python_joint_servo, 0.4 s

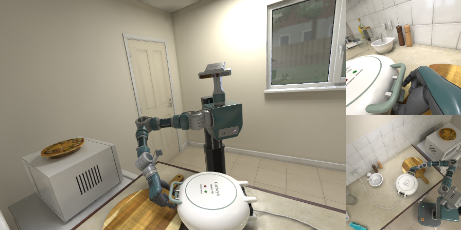R joints 87 113 -105 113 127 -25 7, 407 -405 72, 27 67 -69, 93 -37 1, 27, tips 15 17 125, 15 75 125, 6 44 74, -10 40 66, -21 39 60. Torso joints 689. Camera 970 -439 586, -96 14 -25, 18 97 -14
arm.servo_j([1.520, 1.971, -1.827, 1.976, 2.223, -0.436, 0.125])
arm.gripper.move(0.027)
arm.move_thumb(0.015, 0.017, 0.125)
arm.move_index(0.015, 0.075, 0.125)
arm.move_middle(0.006, 0.044, 0.074)
arm.move_ring(-0.010, 0.040, 0.066)
arm.move_little(-0.021, 0.039, 0.060)
torso.move(0.689)

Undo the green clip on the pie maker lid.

arm.servo_j([1.512, 1.963, -1.836, 1.985, 2.216, -0.413, 0.130])
arm.gripper.move(0.018)
arm.move_thumb(0.015, 0.024, 0.125)
arm.move_index(0.015, 0.068, 0.125)
arm.move_middle(0.006, 0.044, 0.075)
arm.move_ring(-0.010, 0.040, 0.067)
arm.move_little(-0.020, 0.039, 0.060)
